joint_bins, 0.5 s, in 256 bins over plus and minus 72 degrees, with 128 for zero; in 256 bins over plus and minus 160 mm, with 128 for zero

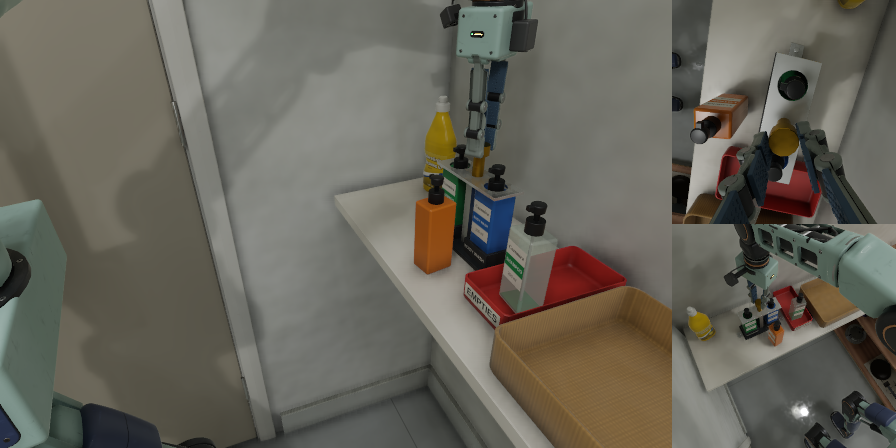R joints -14 55 -12 54 10 72 -106, 678 103 192, 0 0 -100, 94 35 0, 28. Torso joints 352. Camera 213 -367 421, 36 79 -50, 89 -44 -6

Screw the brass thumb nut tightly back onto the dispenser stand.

119 130 107 129 146 129 225 0 129
